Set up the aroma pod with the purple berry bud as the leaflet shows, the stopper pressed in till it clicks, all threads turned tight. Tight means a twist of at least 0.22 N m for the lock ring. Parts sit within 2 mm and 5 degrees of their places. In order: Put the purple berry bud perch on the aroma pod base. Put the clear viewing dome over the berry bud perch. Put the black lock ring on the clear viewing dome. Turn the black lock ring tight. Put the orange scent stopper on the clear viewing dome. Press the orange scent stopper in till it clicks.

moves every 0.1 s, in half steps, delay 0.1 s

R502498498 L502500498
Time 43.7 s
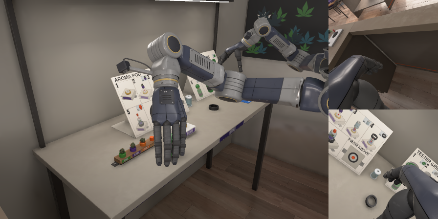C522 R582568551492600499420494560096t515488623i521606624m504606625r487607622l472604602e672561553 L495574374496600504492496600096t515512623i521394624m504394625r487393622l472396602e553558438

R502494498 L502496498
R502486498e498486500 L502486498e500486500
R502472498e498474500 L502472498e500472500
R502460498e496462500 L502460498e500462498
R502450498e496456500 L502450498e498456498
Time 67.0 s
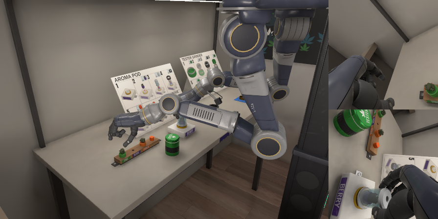C522 R519615507482588543408500462036t516520625i521571626m504571625r488565622l472567609e626583509 L457604432460591499590540484025t515481624i515425626m506456574r490460566l479461560e572585398

hold
hold
Rt500507499i500495499m500497499
Rt500499500i500499500m500499500
Rt500498500i500501500m500502500r500502500l500502500
Rt500498500i500503500m500503500r500503500l500503500
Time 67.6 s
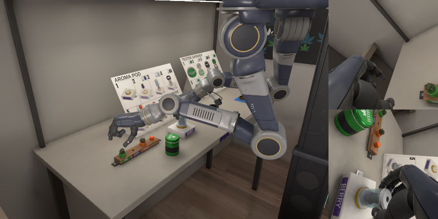C522 R519615507482588543408500462039t515518625i521572626m504572625r488565622l472567609e627583509 L457604432460591499590540484025t515481624i515425626m506456574r490460566l479461560e572585398

Rt500497500i500504500m500504500r500505500l500505500
Rt500494500i500508500m500508500r500512500l500512500
Rt500487500i500514500m500515500r500516501l500518500
Rt500485500i500516500m500517500r500521500l500518499
Rr500516499l501511498
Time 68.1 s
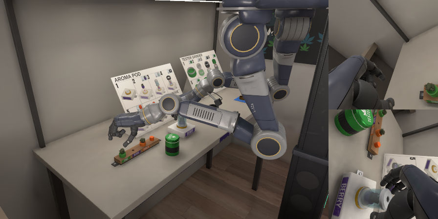C522 R519615507482588543408500462067t515505625i521588626m504588626r488585623l472588609e627583509 L457604432460591499590540484025t515481624i515425626m506456574r490460566l479461560e572585398

Rr500509499l501505499
Rl500503499
hold
R502488498
R502466498
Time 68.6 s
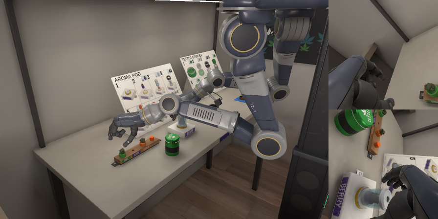C522 R519614507482588543408500462078t515500625i521593626m504593625r488594622l472595607e626583509 L457604432460591499590540484025t515481624i515425626m506456574r490460566l479461560e572585398

R507446505
R516436518496500498500
R531452539492500497500
R547486563489502495500
R557510578487502495500
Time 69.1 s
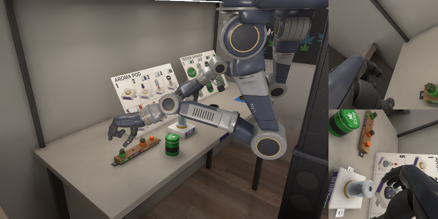C522 R526603515484591539407500462078t515500625i521593626m504593625r488594622l472595607e630580515 L457604432460591499590540484025t515481624i515425626m506456574r490460566l479461560e572585398

R559516580485502496500
R562518582485502494500
R559518580485502494500
R557518580485502494500
R559518580485504496500
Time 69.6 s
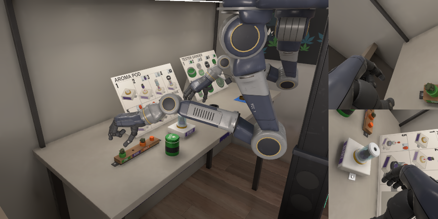C522 R542608538489596526407500464078t515500625i521593626m504593625r488594622l472595607e644572521 L458604433460591499590540484025t515481624i515425626m506456574r490460566l479461560e572585398

R559518580485504496500
R559516580485502494500
R559516578485502494500
R557518578485502494500
R557518580485502494500
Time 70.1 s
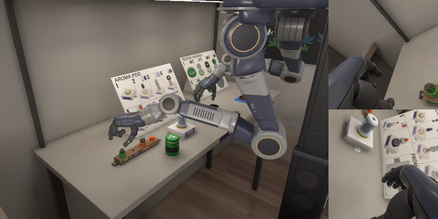C522 R558614560495599512406499466078t515500625i521593626m504593625r488594622l472595607e649566525 L458604433460591499590540484025t515481624i515425626m506456574r490460566l479461560e572585398

R559518580487502495500
R557520576487502495500
R552522571487502495500
R540526552491502495500
R521532526e486492518
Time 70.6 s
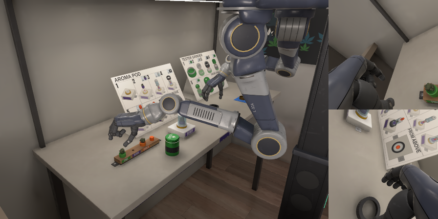C522 R572620579499600500405499468078t515500625i521593626m504593625r488594622l472595607e645561533 L458604433459591498590540484025t515481624i515425626m506456574r490460566l479461560e572585398

R507526505500500498500
hold
R500500496
hold
hold
